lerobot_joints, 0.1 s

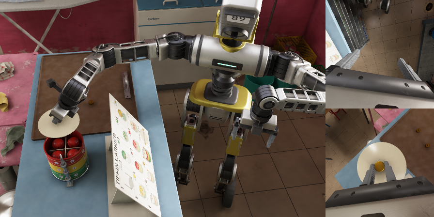R joints 87 63 -70 72 -128 111 95, 468 -562 255, -6 -49 -87, -99 12 0, 26. L joints 107 41 -87 113 -73 98 -107, 379 137 265, 0 0 -100, 0 100 0, 110. Torso joints 467. Base. Camera 1174 2 1189, -67 -16 -73, -26 97 3
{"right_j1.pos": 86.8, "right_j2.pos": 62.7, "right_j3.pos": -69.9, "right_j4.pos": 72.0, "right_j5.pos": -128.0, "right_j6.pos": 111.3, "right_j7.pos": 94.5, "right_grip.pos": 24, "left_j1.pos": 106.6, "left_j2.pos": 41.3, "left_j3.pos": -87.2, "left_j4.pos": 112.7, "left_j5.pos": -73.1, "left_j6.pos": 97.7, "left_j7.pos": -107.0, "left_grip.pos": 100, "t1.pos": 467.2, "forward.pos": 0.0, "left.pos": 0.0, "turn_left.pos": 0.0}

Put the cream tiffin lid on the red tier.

{"right_j1.pos": 87.9, "right_j2.pos": 55.9, "right_j3.pos": -70.4, "right_j4.pos": 65.3, "right_j5.pos": -129.9, "right_j6.pos": 110.8, "right_j7.pos": 94.6, "right_grip.pos": 0, "left_j1.pos": 106.6, "left_j2.pos": 41.3, "left_j3.pos": -87.2, "left_j4.pos": 112.8, "left_j5.pos": -73.1, "left_j6.pos": 97.6, "left_j7.pos": -107.0, "left_grip.pos": 100, "t1.pos": 467.3, "forward.pos": 0.0, "left.pos": -0.1, "turn_left.pos": 0.0}
